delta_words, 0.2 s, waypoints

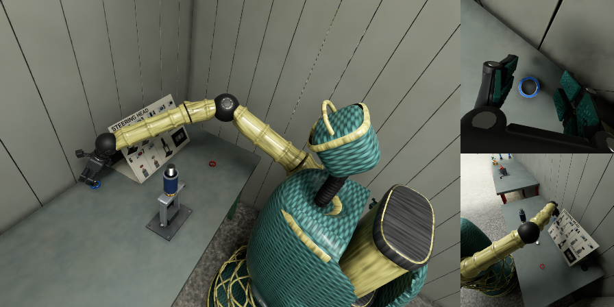R -475 817 670, -48 88 4, 8 0 100, 66. Camera 887, 12 65 75, 98 -18 0

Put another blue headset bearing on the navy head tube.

R down 25 near 5 close 10
